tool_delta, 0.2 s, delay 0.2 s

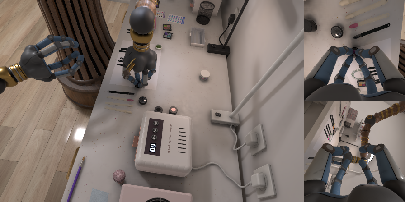R -253 514 545, 80 0 61, 25 -91 -33, 50, tips 0 -35 179, 35 0 179, 0 35 179, -35 0 179. L -11 656 529, -2 100 -5, -94 -4 -35, 16, tips 0 18 177, 20 1 178, 0 -18 178, -19 0 178. Camera 1442, 6 84 54, 100 -7 0

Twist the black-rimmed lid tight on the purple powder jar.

R501500500500500500499t500500500i500500500m500500500r500500500 L501500502505496500485t500496499i492499496m499508496r508499496
